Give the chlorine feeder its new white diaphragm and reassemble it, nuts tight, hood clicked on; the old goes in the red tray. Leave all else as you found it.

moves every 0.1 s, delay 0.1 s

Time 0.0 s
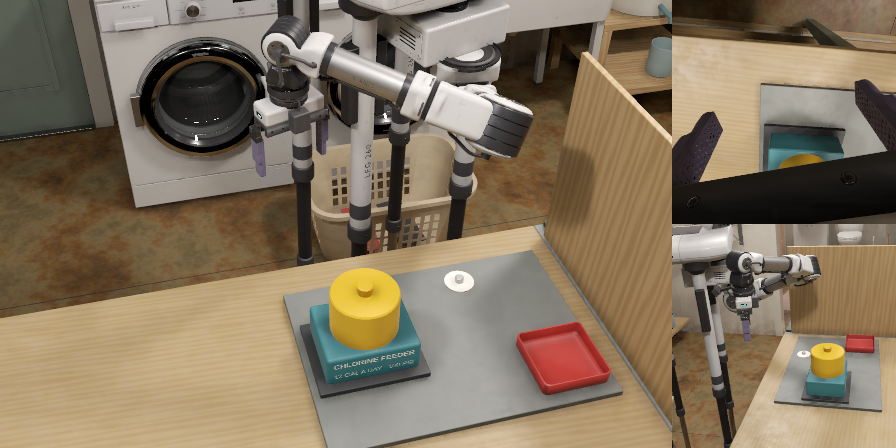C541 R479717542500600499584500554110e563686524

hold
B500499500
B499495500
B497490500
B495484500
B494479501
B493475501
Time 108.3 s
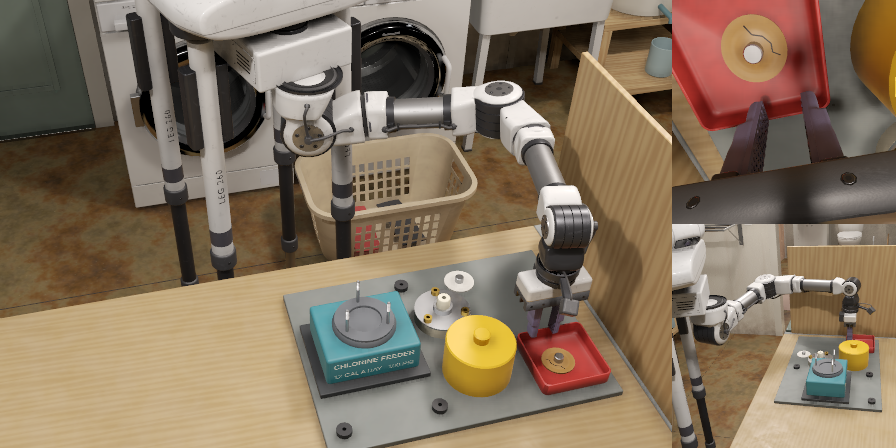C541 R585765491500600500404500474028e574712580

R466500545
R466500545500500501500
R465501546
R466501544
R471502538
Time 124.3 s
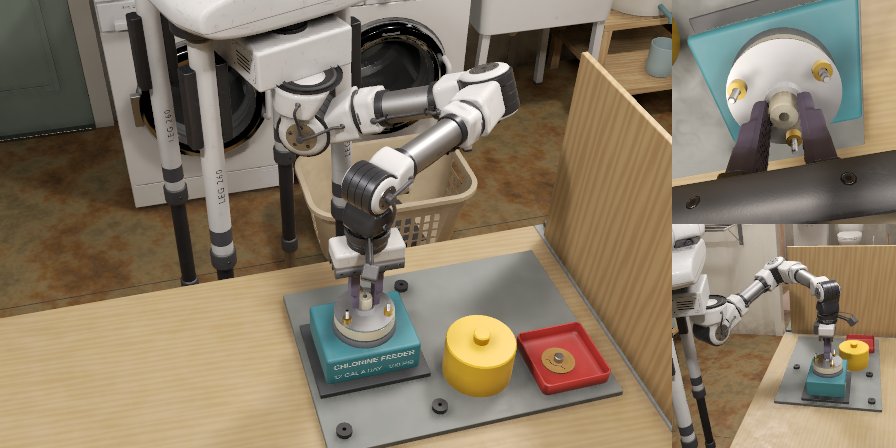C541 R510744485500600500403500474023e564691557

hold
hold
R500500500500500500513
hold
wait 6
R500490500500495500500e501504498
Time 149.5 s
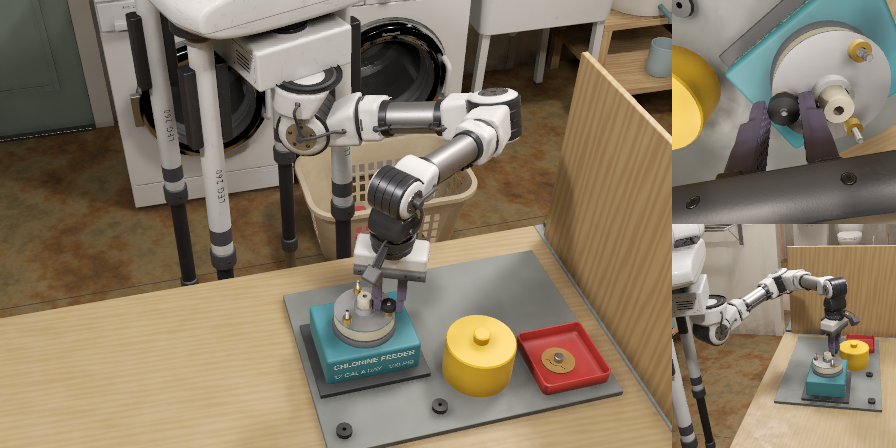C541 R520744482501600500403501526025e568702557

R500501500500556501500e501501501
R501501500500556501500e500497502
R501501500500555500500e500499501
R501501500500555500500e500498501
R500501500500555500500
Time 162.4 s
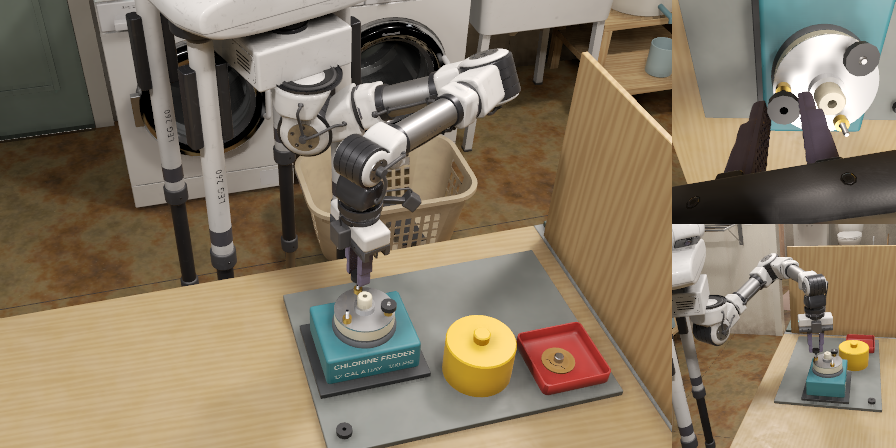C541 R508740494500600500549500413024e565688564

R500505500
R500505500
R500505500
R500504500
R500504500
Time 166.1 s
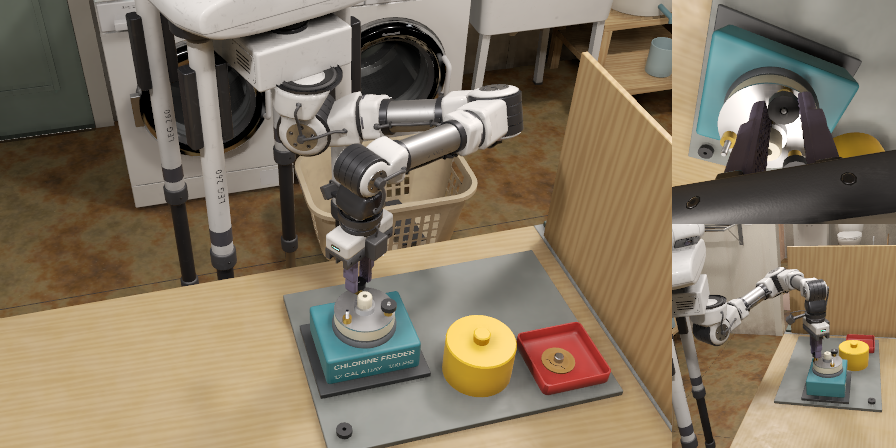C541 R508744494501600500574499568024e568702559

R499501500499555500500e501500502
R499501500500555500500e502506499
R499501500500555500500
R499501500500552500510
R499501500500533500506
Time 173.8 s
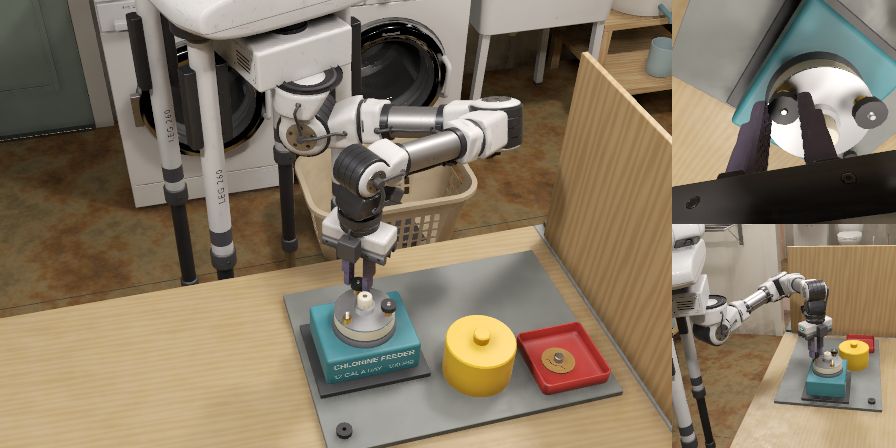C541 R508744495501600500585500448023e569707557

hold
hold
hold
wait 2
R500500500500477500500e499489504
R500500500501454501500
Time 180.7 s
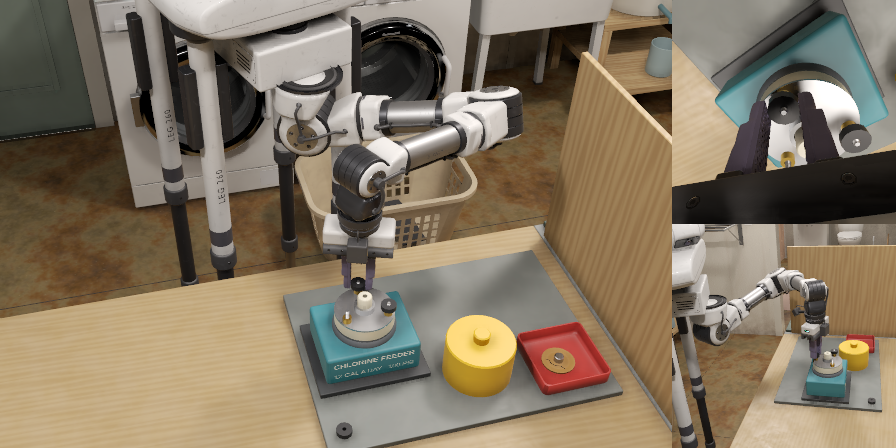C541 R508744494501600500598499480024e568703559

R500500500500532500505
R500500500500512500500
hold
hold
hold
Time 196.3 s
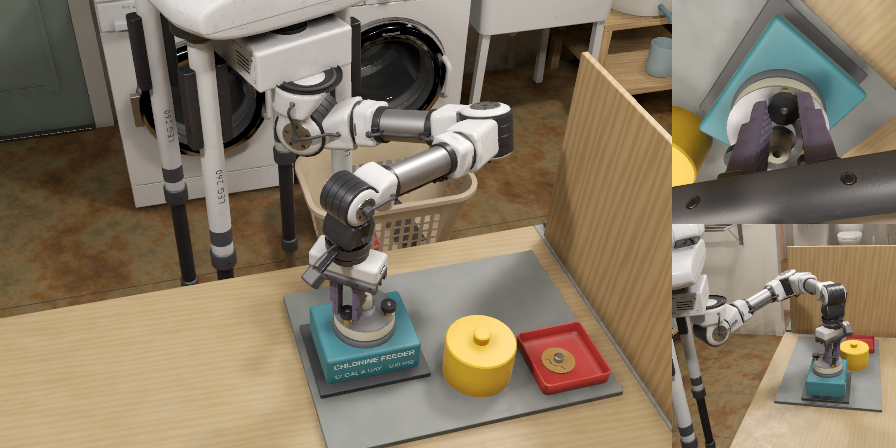C541 R503744478500600500413501549023e562702544

R500502501500556500500e501503500
R500502500500556500500e500500500
R500502500500556500500
R500502500499555500500e501502501
R500502500499555500500e500497502
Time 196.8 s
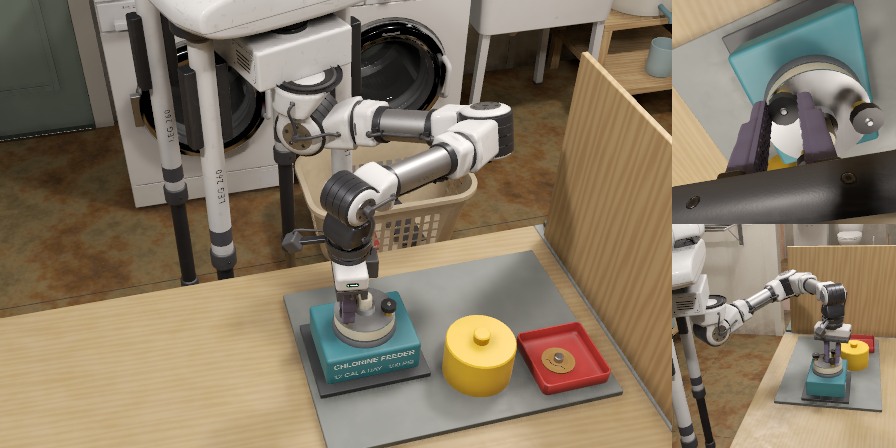C541 R503744478500600500498500600023e562703544

R500502500499556500500
R500502500499556500500e500499501
R500502500500556500500
R500502500500556500500e500498501
R500502500499556500500e500497502
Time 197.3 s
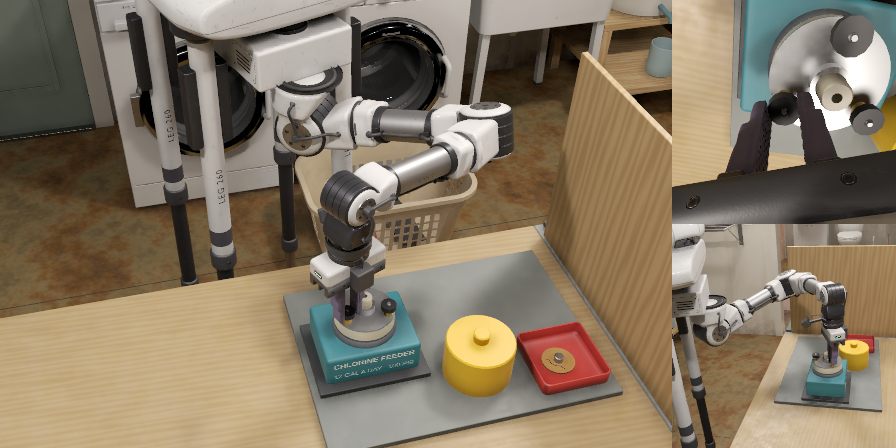C541 R503744478500600500585500552023e562703544

R500502500499555500500
R500502500500555500500
R500502500500552500510
R500502500500533500507
R500502500500512500500
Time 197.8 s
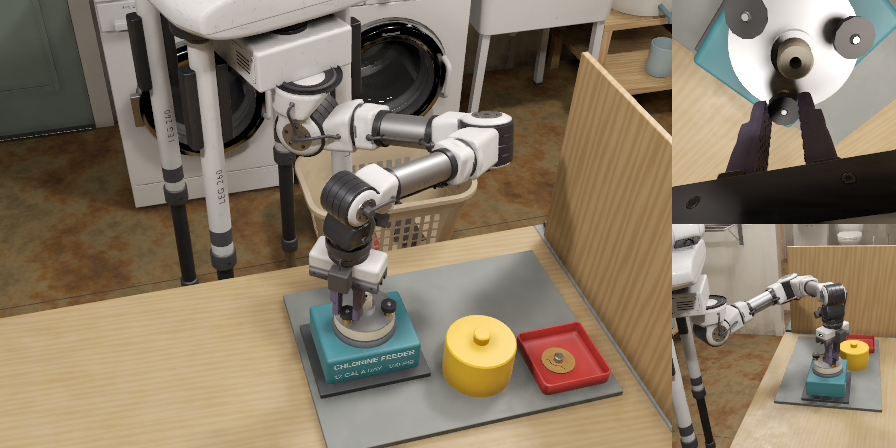C541 R503744478500600500587500450025e562707542

hold
hold
hold
hold
hold
R500499500500477500500
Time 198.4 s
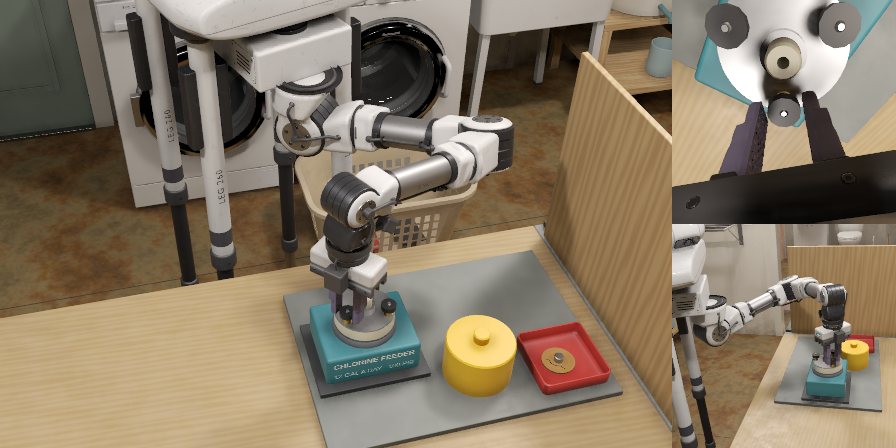C541 R503744478500600500584500446030e563707542

R500499500500454500500
R500499500500446500500
R500499500500445500500
R500500500501445500500e498480507
R500500500501445500500
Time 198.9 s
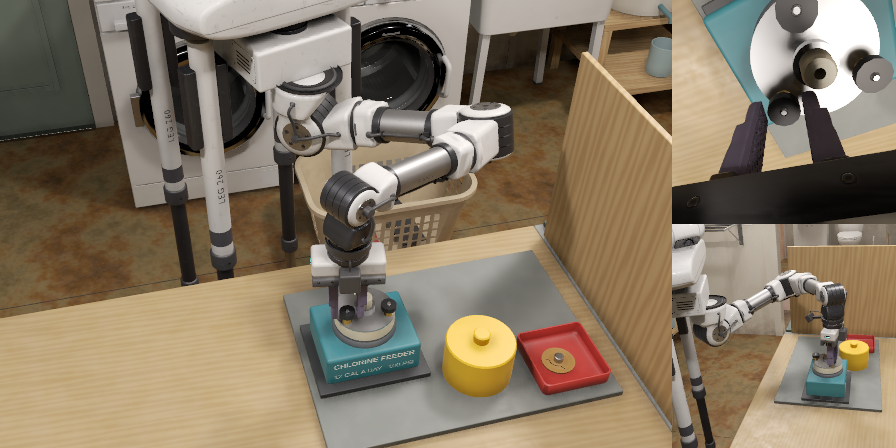C541 R503744478500600500598500518030e562701545

R500500500500445500500
R501500500500445500500
R500500500500445501500e499494503
R500499500500445501500e500498502
R500500500501445500500e501503499
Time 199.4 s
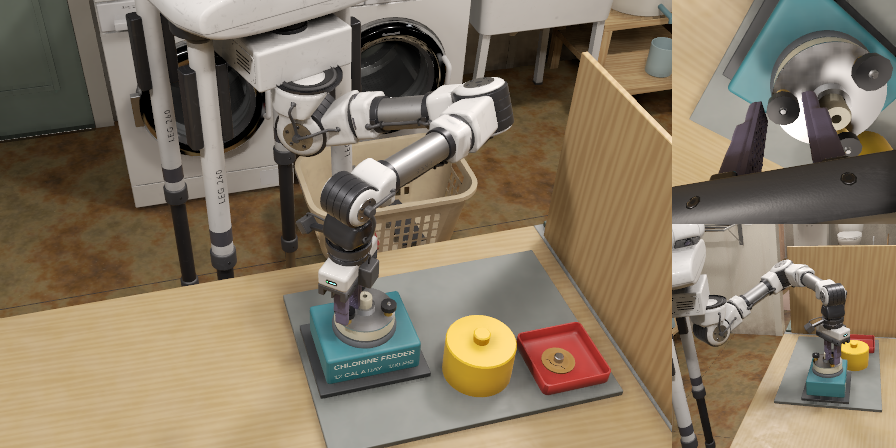C541 R503744478500600500535500594030e560692547

R500500500501444500500e500499500
R500500500500444500500e500500500
R500500501500445500500e500500501
R500500500500445500500e501503500
R500500500500445500500e500500500
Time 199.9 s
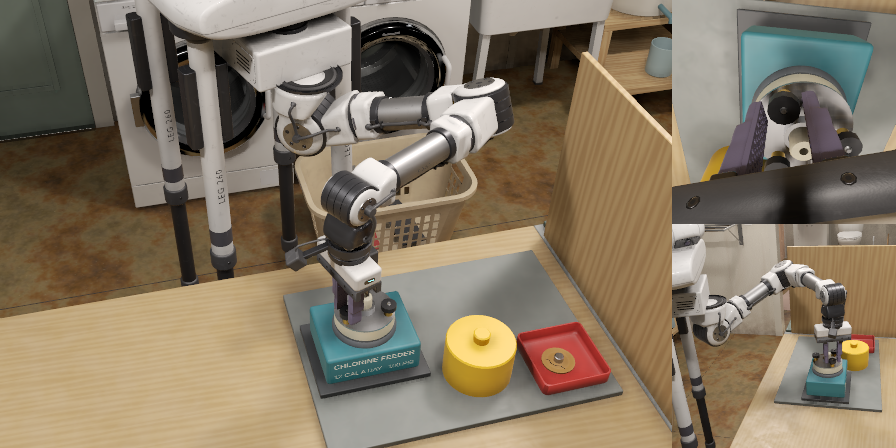C541 R503744478500600500437500577030e560692547

R500500500501445500500e499496501
R500500500501445500500e500500500
R500500500500445500500e500500500
R500500500500445500500e501503499
R500500500500444500500
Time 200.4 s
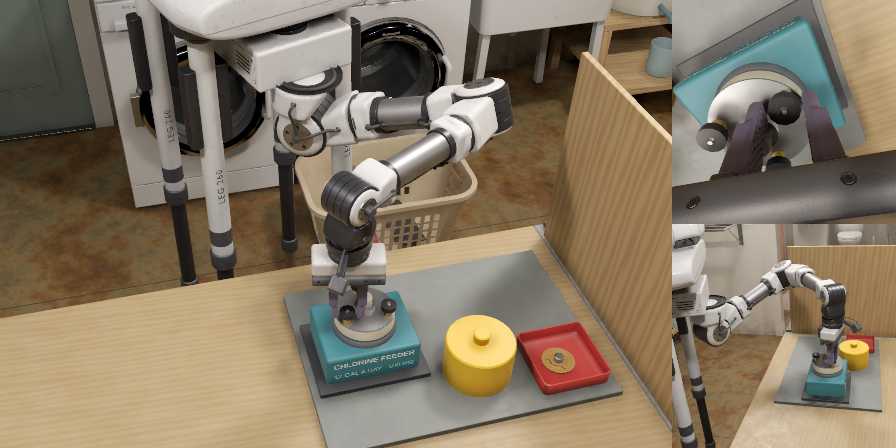C541 R503744478500600500401500485030e560692548

R500501500500444500500e500501500
R500500500501445500500e500500500
R500500500501445500500e501504498
R500500500500445500500e500499500
R499500500500445500500e500500500
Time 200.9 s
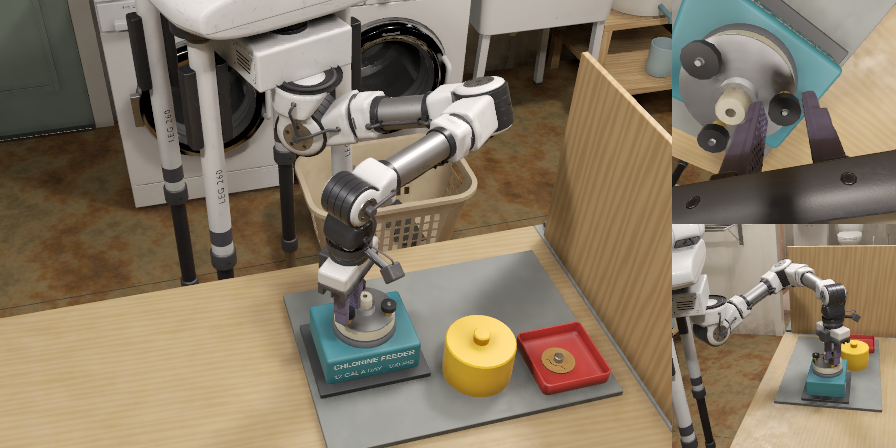C541 R503744478500600500463500407030e560692547

R500500500501448500500e500500500
R500500500501453500480
R500500500500469500500
R500499500500485500500
R500500500500495500500
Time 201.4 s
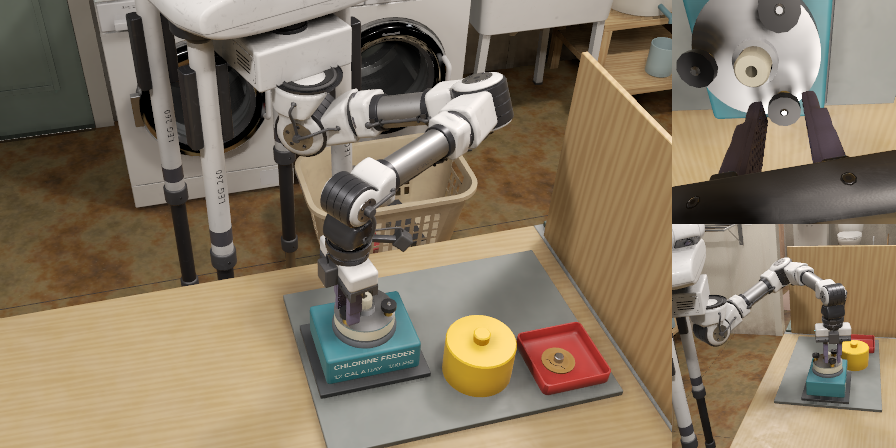C541 R503744478500600500546500411025e560689548

hold
hold
R500500500500500500500
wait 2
R500500500500523500500
R500500500500546500500e506520494
R500500500500555500500
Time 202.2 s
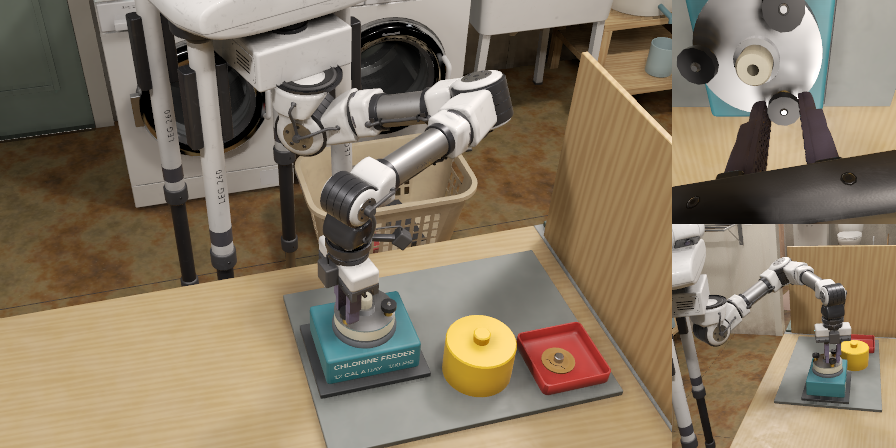C541 R503744478500600500539500408024e560690548

R500500500499555500500
R500500500499555500500
R500500500499555500500e503520494
R500500500499555500500
R500500500499555500500e501502501
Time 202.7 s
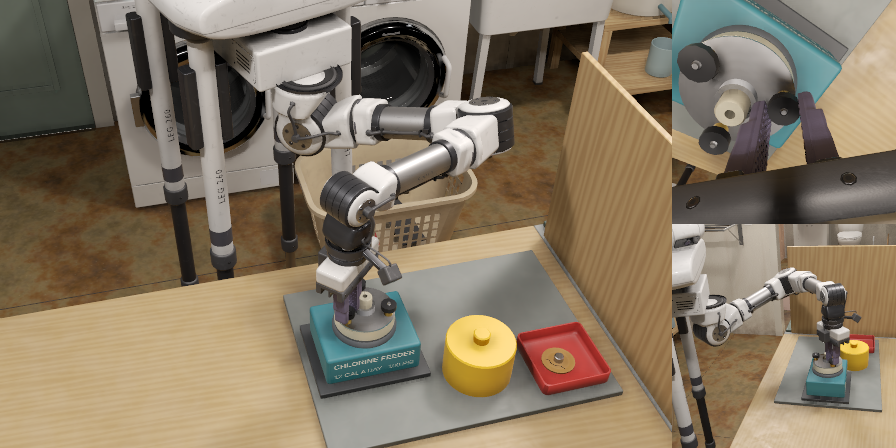C541 R503744478500600500441500420024e562701544

R500500500499555501500
R500500500499555501500e500496503
R500500500500556501500
R500500500499556500500e501504500
R500500500499555501500e501499502
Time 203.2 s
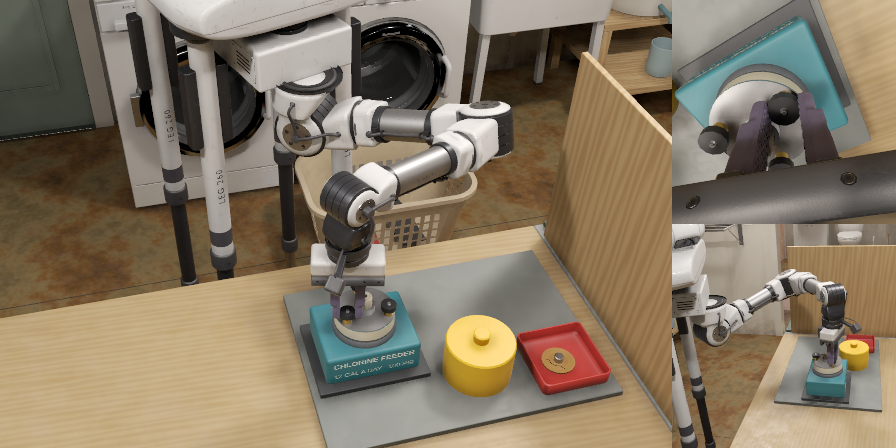C541 R503744478501600500401500510024e562702544

R500500500500555501500
R500500500500555500500e500500500
R500500500500555500500e500498501
R500500500500555500500e500500500
R500500500500556500500e500497501
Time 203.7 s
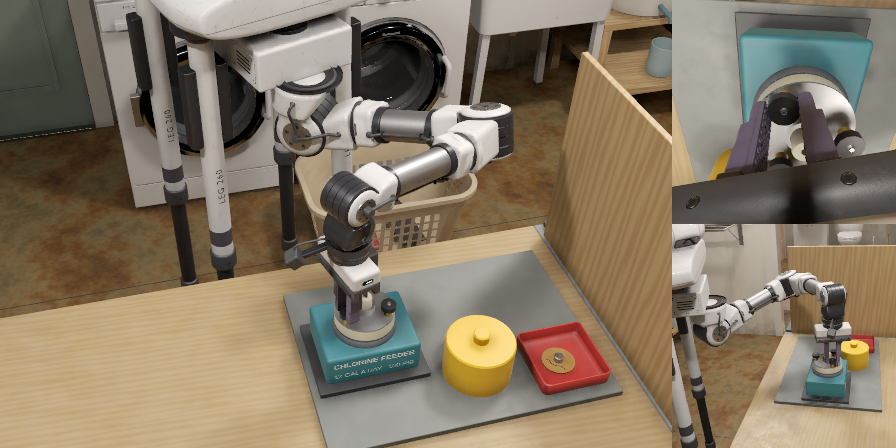C541 R503744478500600500467500595024e562702544

R500500500499556500500
R500500500499555500500e501501501
R500500500499555500500e500497502
R500500500499555500500
R500500500499556500500e501501501
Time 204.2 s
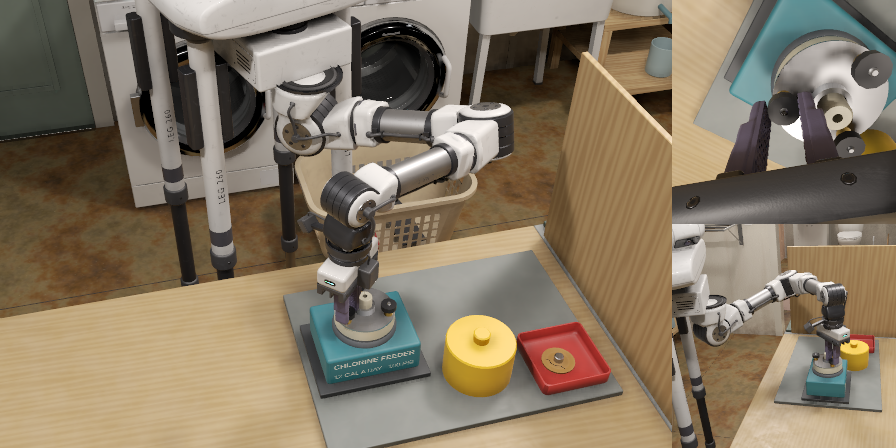C541 R503744478500600500557500582024e562702544

R500500500499556500500e500498501
R500500500499555500500e502504501
R500500500499555501500e501500502
R500500500500555501500
R500500500500552500510
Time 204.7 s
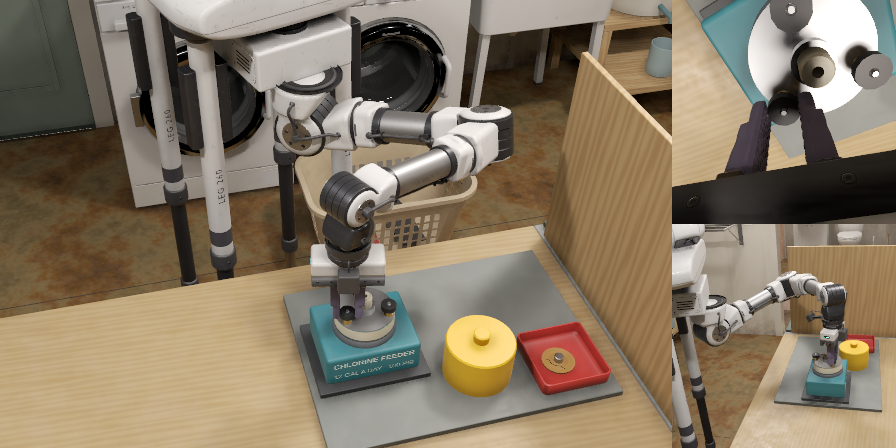C541 R503744478500600500600500493024e562702544

R500500500500533500506
hold
hold
hold
hold
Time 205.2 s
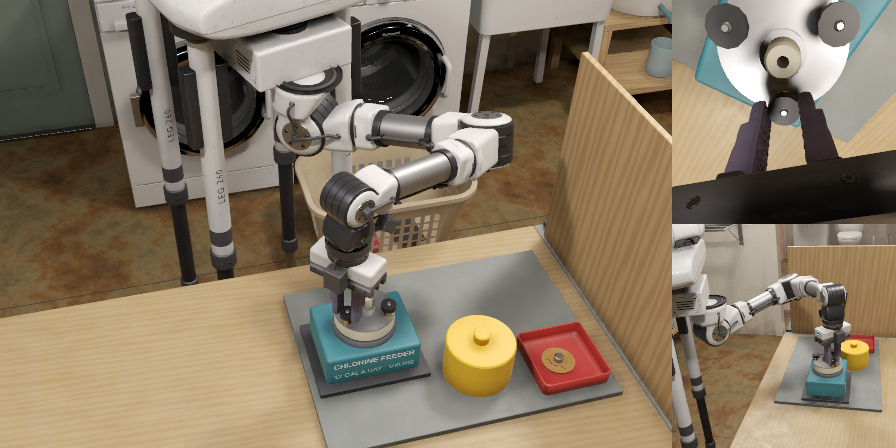C541 R503744478501600500584500446024e562705543

hold
hold
hold
hold
R500500500500477500500
R500500500500454500500e499484506
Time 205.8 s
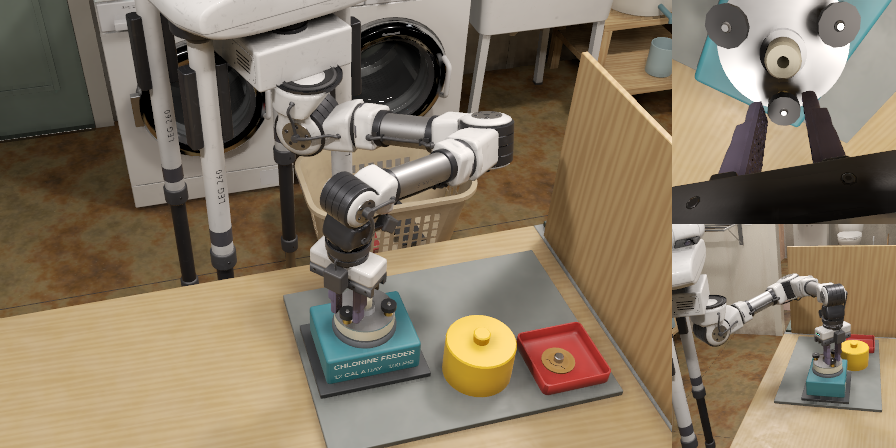C541 R503744478500600500586500450030e562705543

R500500500500446500500
R500500501500445501500
R500500500500445501500
R500500500501445500500
R500499500501445500500
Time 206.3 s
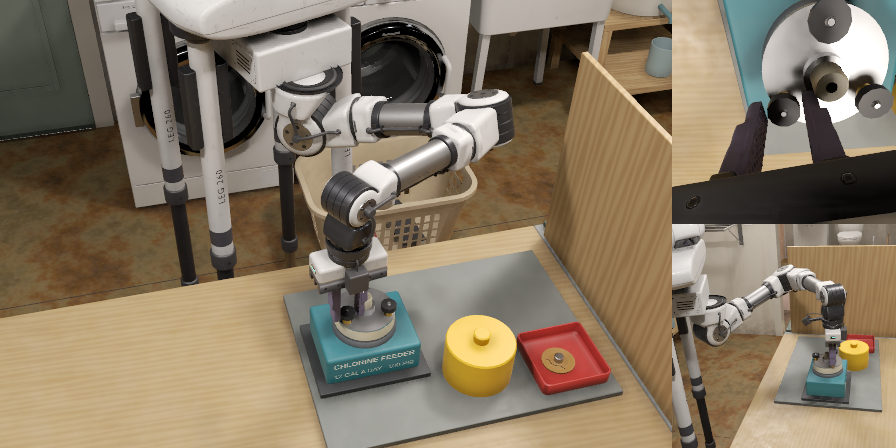C541 R503744478500600500588500547030e562697546

R500500500500445500500e499493503
R500500500500445500500
R500500500500444500500e501502500
R500499500500444500500
R500500500500445501500e500501500
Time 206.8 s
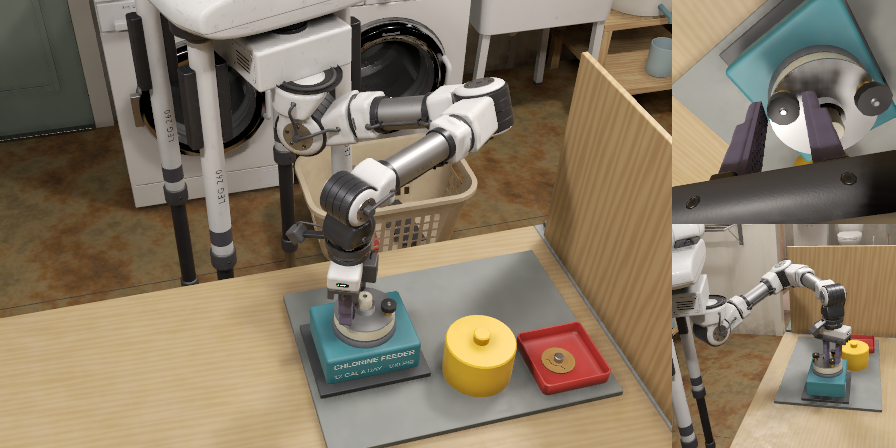C541 R503744478500600500494500600030e560692548

R501500500501445500500e501501500
R500501500501445500500e501503499
R500500500500445500500e500501500
R500500500500445500500e500497502
R500500500500445500500e500500500
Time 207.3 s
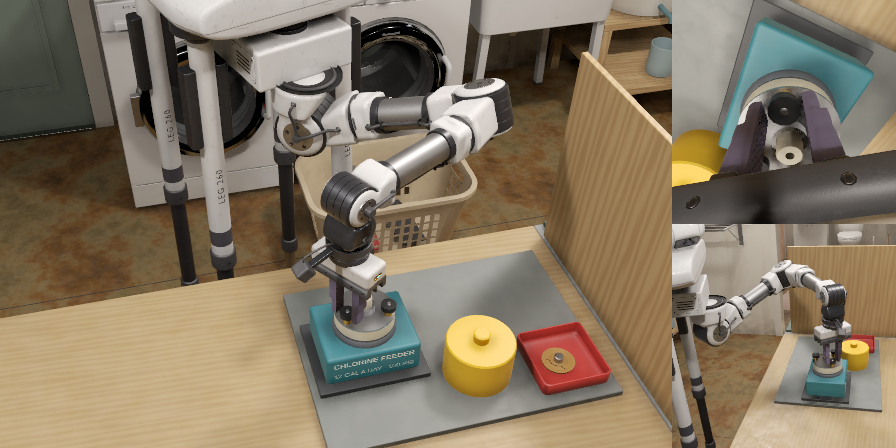C541 R503744478500600500416500555030e560692547

R500500500500445500500e500500500
R500500500500445500500e501504499
R500500500501444500500e500500500
R500500500501444500500e500502499
R500500500500445500500
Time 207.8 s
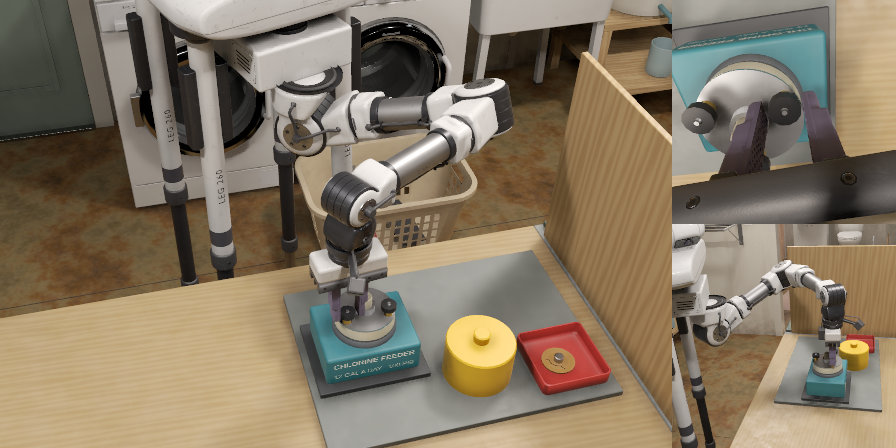C541 R503744478500600500411500455030e560692547

R500500500500445500500e501501500
R500500500500445500500e500500500
R500500500500445500500e501504499
R500500500501445500500e500499500
R500500500501448501500
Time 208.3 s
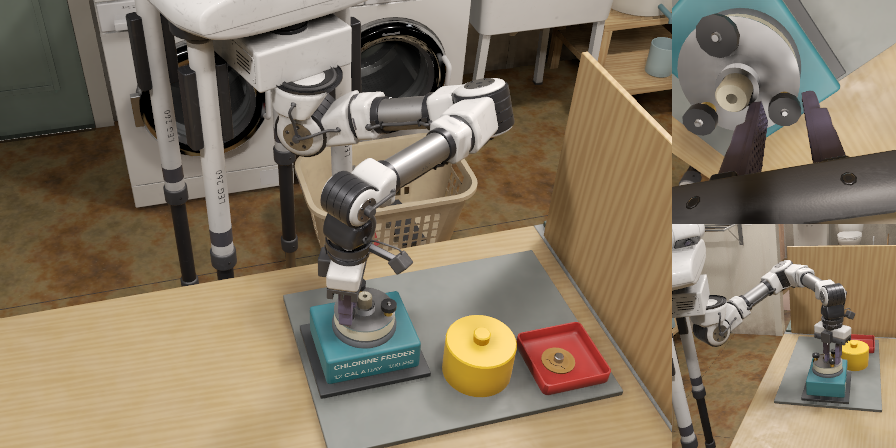C541 R503744478500600500493500400030e561692548

R500500500500453500480
R500500500500468500500
R500500500500485500500
R500500500500495500500
hold
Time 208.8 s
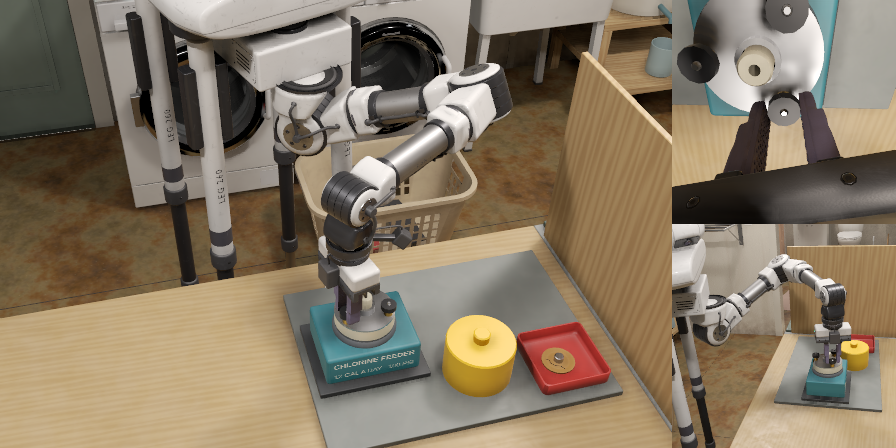C541 R503744478500600500550500414025e559687549

hold
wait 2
R500500500500523500500e504512497
R500500500500546500500
R500500500500555500500
R500500500499555500500
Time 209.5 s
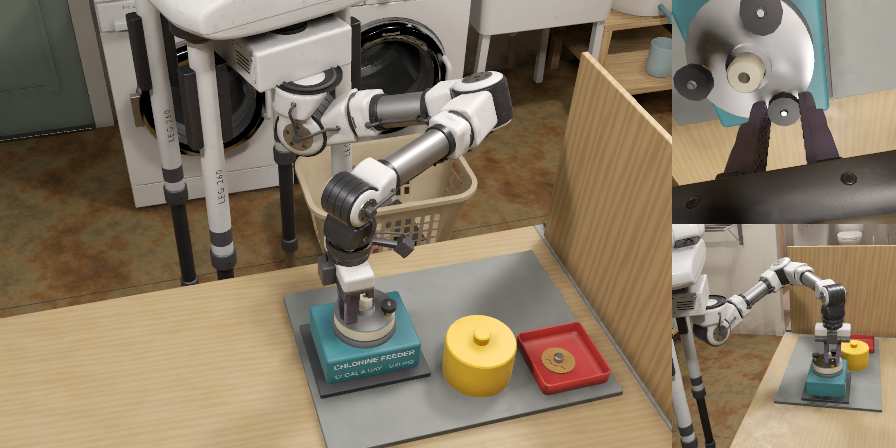C541 R503744478500600500519500402025e560691548

R500500500499555500500e505521494
R500500500499555500500
R500500500499555500500
R500500500499555500500
R500500500499555501500e501504500
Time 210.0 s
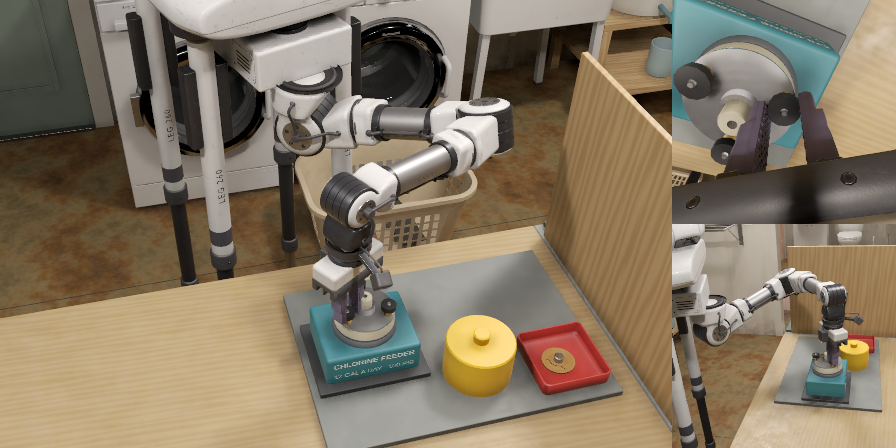C541 R503744478500600500426501433025e562701544

R500500501499556501500
R500500501499556501500e501501502
R500500501500555501500e500497502
R500500501500555500500
R500500501500555500500e500498501
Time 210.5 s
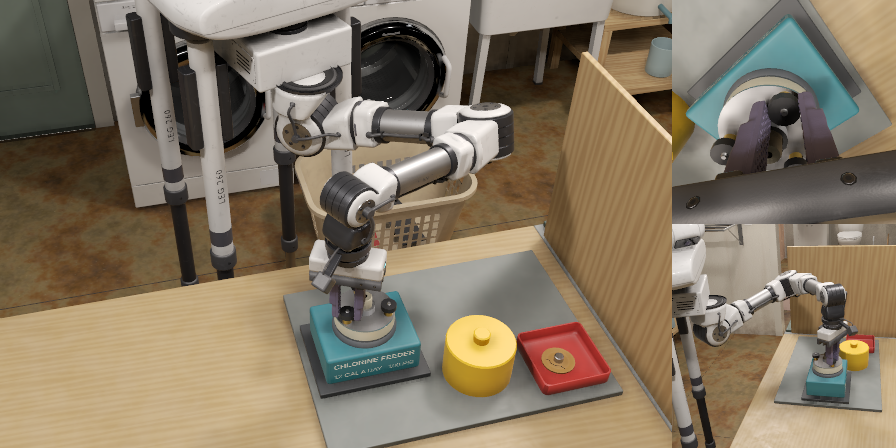C541 R503744478500600500405501530025e562702544

R500500501500555500500
R500500501500555500500e500500500
R501500500500556500500e500498501
R501500500500556500500
R501500500499555500500e501499502
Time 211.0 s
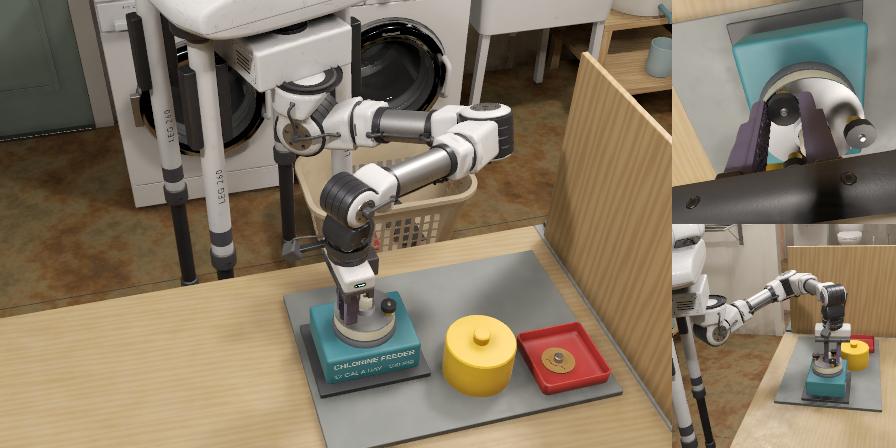C541 R503744478500600500478500598025e562702544

R500500500499555500500e501498502
R500500500499555500500e501503500
R500500500499555500500e501500502
R501500500499555501500
R501500500499556501500e500496503
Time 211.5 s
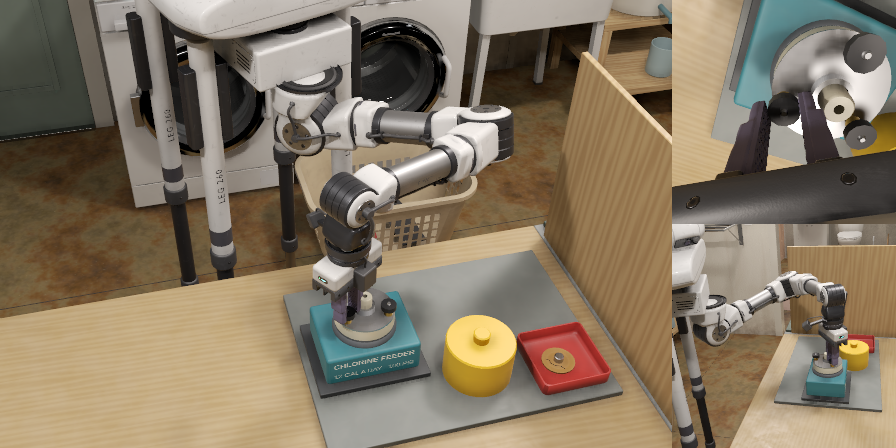C541 R503744478501600500573499569025e562702544

R500500500499556500500
R500500500499555500500
R500500500500555500500
R500500500500551500510
R500500500500532500505
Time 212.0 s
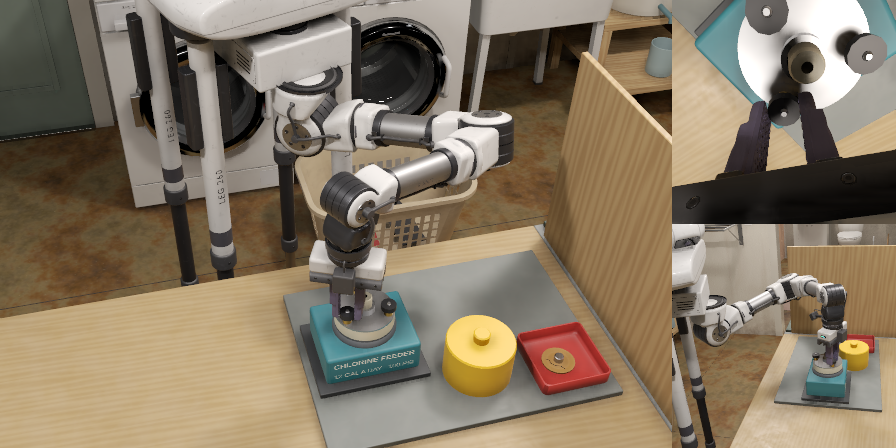C541 R503744478500600500596500472025e563706543

R500500500500512500500
hold
hold
hold
hold
hold
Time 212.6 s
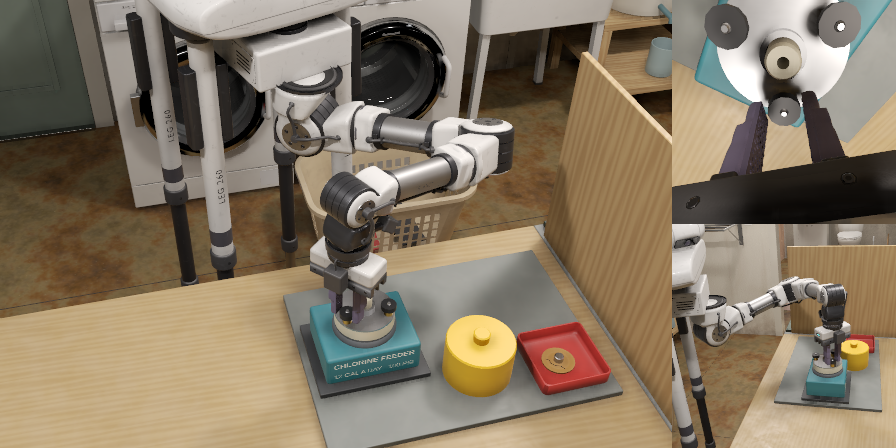C541 R503744478500600500584500446030e563708542

R500500500500477500500e500489504
R500500500500454500500
R500500500500446500500
R500500500500445501500
R500499500500445501500
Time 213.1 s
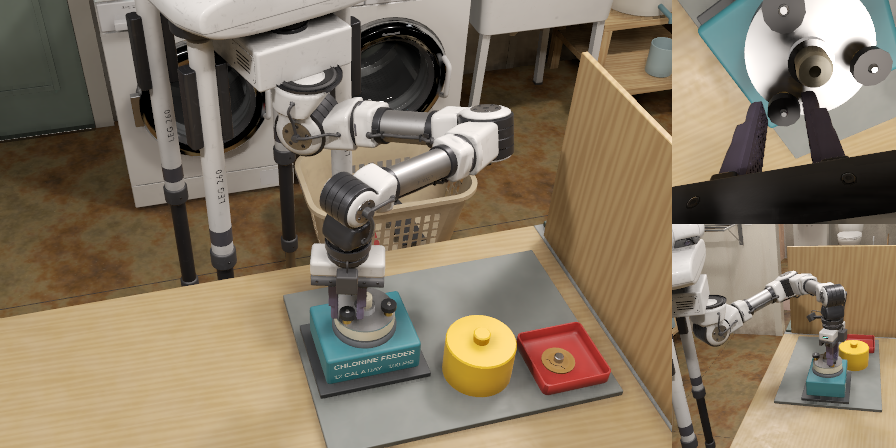C541 R503744478501600500600499507030e562703544

R500499500501445500500
R500500500501445500500
R500500500500445500500
R500500500500446500500e498490504
R500500500500446501500e499496502
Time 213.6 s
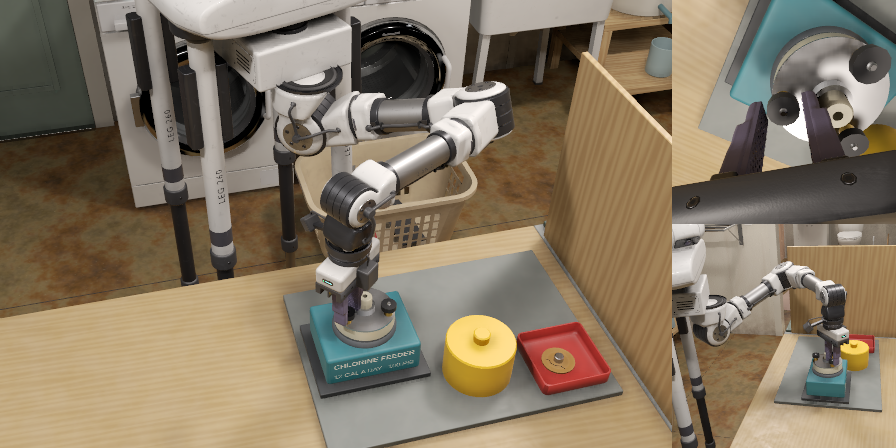C541 R503744478501600500545500589030e561694547

R500500500500445501500e499496502
R500500500501445500500e500500500
R500500500501445500500e500501499
R500500500500446500500e501504499
R500500500500448500500
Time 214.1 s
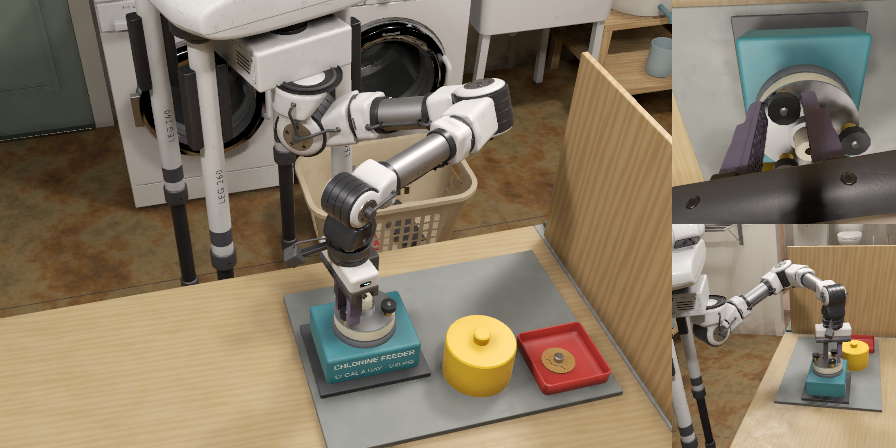C541 R503744478500600500447500585030e560692547

R500500500500453500480e499496501
R500500500500469500500
R500500500500485500500
R500500500
hold
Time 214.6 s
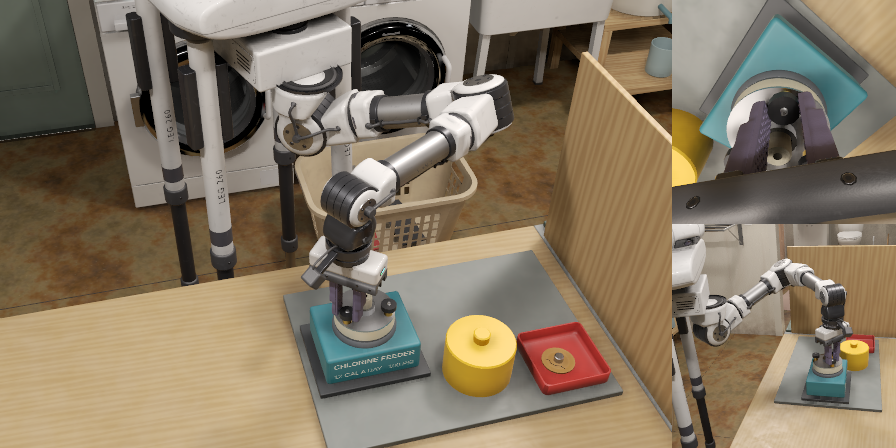C541 R503744478500600500408500540024e560691548

R500500500500500500500
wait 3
R500500500500523500500
R500500500500546500500
R500500500500554500500
R500500500500555500500
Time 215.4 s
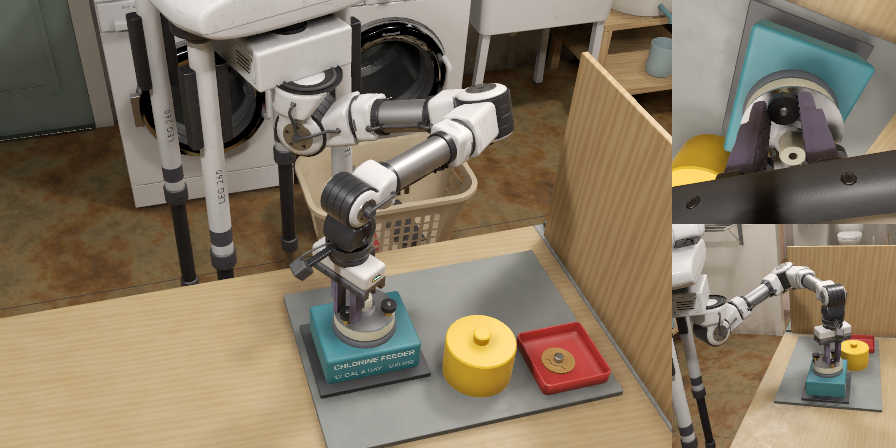C541 R503744478500600500434500575024e561694547

R500500500499555500500
R500500500499554500500
R500500500499548500500e501505499
R500500500499542500500e500499501
R500500500499540500500
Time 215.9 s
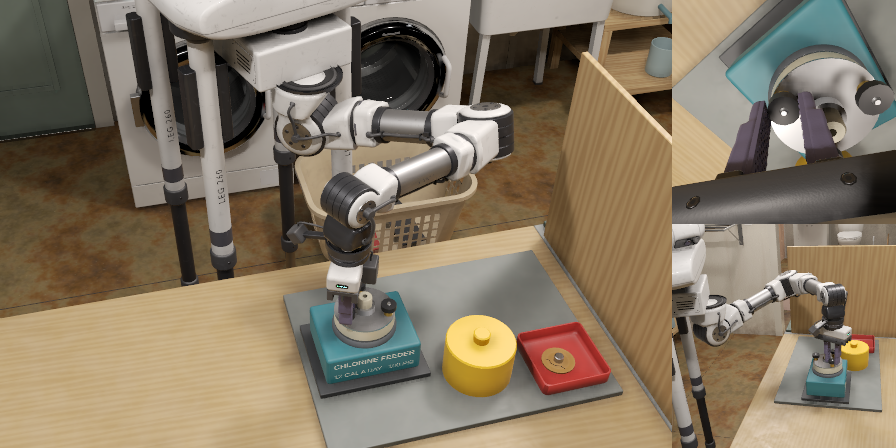C541 R503744478500600500524500597024e562702544

R500500500499540500500e501506499
R500500500499539501500e500495503
R500500500499539501500
R500500500499540500500
R500500500499538500500e501502500
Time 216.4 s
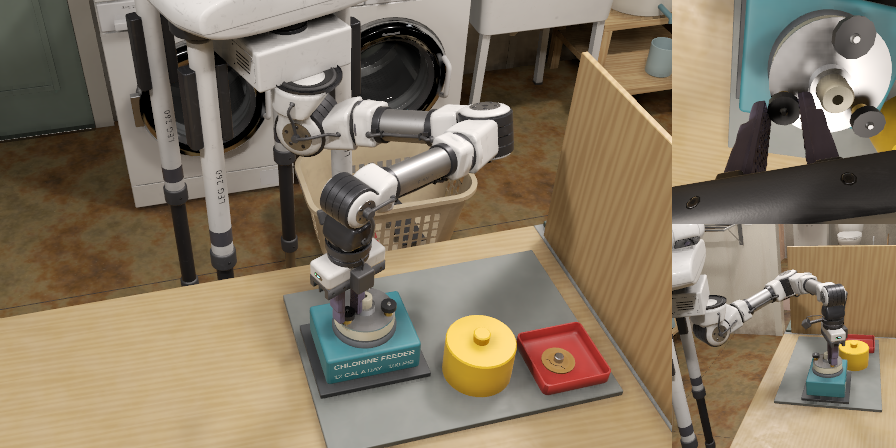C541 R503744478501600500583499556024e562702544

R500500500500529501500e500491504
R500500500500520501500
R500500500500494500500e501505499
hold
hold
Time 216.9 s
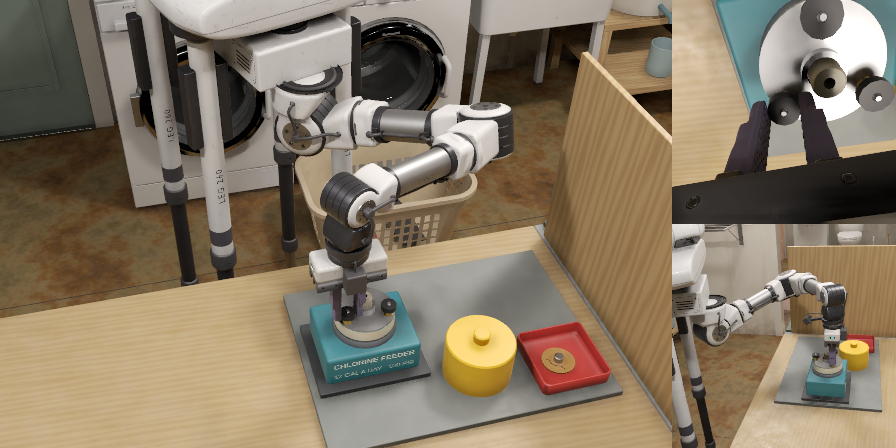C541 R503744478500600500594500534024e562702544

hold
hold
R500500500500499500510
R500500500500499500507
hold
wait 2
